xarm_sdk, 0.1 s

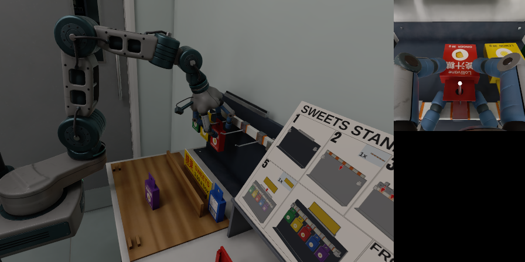R 633 -14 1080, 48 -2 -88, 64 69 34, 60, tips 0 -40 157, 40 0 157, 0 39 157, -39 0 158. Base. Camera 223 -620 1400, 43 79 -43, 89 -45 7
arm.set_servo_cartesian([633.2, -14.0, 1079.8, 159.0, 20.1, 129.4])
arm.set_gripper_position(318)
arm.move_thumb(0.0, -39.6, 157.4)
arm.move_index(39.6, 0.0, 157.5)
arm.move_middle(0.0, 39.4, 157.3)
arm.move_ring(-39.4, 0.0, 157.7)
base.move(0.0, 0.0, 0.0)

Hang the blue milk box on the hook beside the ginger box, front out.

arm.set_servo_cartesian([631.9, -14.3, 1100.7, 159.1, 20.0, 129.4])
arm.set_gripper_position(319)
arm.move_thumb(0.0, -39.7, 157.4)
arm.move_index(39.7, 0.0, 157.4)
arm.move_middle(0.0, 39.5, 157.3)
arm.move_ring(-39.5, 0.0, 157.6)
base.move(0.1, 0.0, 0.0)
